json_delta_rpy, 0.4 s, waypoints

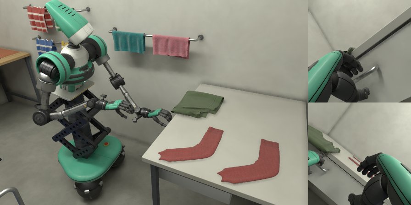R 514 -148 241, 68 14 -72, 70 15 70, 54, tips 15 12 124, 21 81 125, 4 82 125, -13 82 122, -28 84 109. L 694 9 111, 84 -8 -54, -54 5 -84, 39, tips 15 -20 124, 21 -74 126, 4 -74 125, -12 -74 122, -27 -76 109. Base. Camera 1115 -1149 976, -35 79 -50, 92 38 -4

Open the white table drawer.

{"right": {"position": {"x": 0.3, "y": 0.0, "z": -0.2}, "rotation": {"roll": 0.2, "pitch": -0.4, "yaw": 0.0}, "thumb": {"thumb_x": -0.8, "thumb_y": 0.4, "thumb_z": 0.0}, "index": {"index_x": -0.1, "index_y": -0.5, "index_z": 0.0}, "middle": {"middle_x": 0.1, "middle_y": -1.5, "middle_z": 0.1}, "ring": {"ring_x": 0.0, "ring_y": 0.2, "ring_z": 0.0}, "little": {"little_x": 0.2, "little_y": -0.5, "little_z": 0.0}}, "left": {"position": {"x": 30.7, "y": -1.9, "z": -0.1}, "rotation": {"roll": 0.2, "pitch": 0.8, "yaw": -0.3}, "grip": 0.25, "thumb": {"thumb_x": 1.1, "thumb_y": -14.1, "thumb_z": -2.5}, "index": {"index_x": 0.0, "index_y": 8.0, "index_z": -1.5}, "middle": {"middle_x": 0.0, "middle_y": 3.7, "middle_z": -1.0}, "ring": {"ring_x": 0.0, "ring_y": 1.1, "ring_z": 0.0}, "little": {"little_x": 0.0, "little_y": 2.0, "little_z": 0.0}}, "base": {"forward": 0.3, "left": -0.2, "turn_left": 0.0}}
